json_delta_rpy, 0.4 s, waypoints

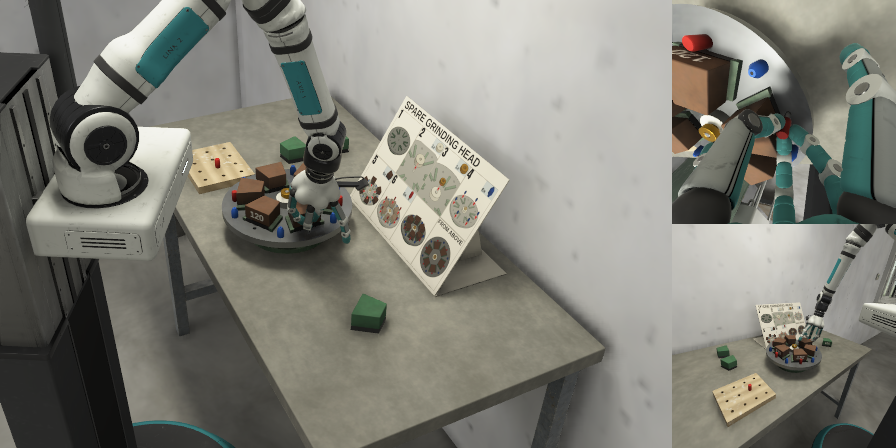R 389 308 112, -15 25 -96, -68 -72 -8, 10, tips 0 -12 147, 89 -29 145, 7 10 147, -8 11 147, -89 -29 145. Base. Camera 489 -1056 1082, -3 81 -58, 100 4 2

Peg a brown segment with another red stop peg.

{"arm": {"position": {"x": 0.0, "y": 0.6, "z": -5.9}, "grip": 0.00, "thumb": {"thumb_x": 0.0, "thumb_y": 8.0, "thumb_z": -4.0}, "index": {"index_x": 0.4, "index_y": -0.3, "index_z": 0.2}, "middle": {"middle_x": -5.5, "middle_y": -7.3, "middle_z": -5.5}, "ring": {"ring_x": 5.9, "ring_y": -7.0, "ring_z": -5.0}, "little": {"little_x": -0.1, "little_y": 0.1, "little_z": -0.1}}}
